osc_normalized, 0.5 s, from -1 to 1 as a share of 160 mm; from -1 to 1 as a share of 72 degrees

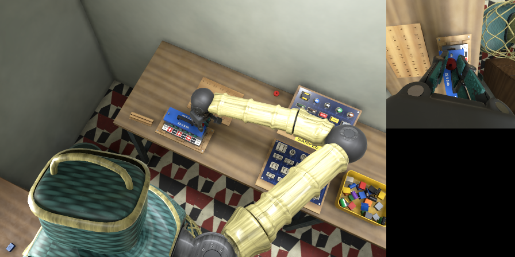R 562 -36 946, 1 0 -100, -88 47 -1, 21. Base. Camera 64 -168 2269, 33 11 -94, 34 -94 1

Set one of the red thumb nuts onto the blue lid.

[-0.003, -0.015, -0.014, 0.000, 0.000, 0.018, 1.00, 0.000, 0.000, 0.000]
